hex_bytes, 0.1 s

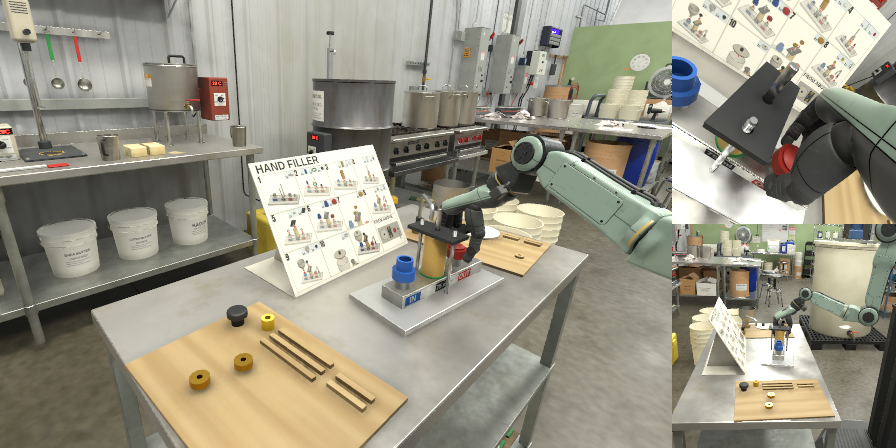R 277 350 773, 0 100 0, -63 0 78, 27, tips 20 25 149, 20 90 151, 7 52 90, -13 49 80. Base. Camera 437, 1 36 93, 100 -3 0

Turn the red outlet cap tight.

75E8557FD800800800C667F47F3801800800800800800800800800800800800800
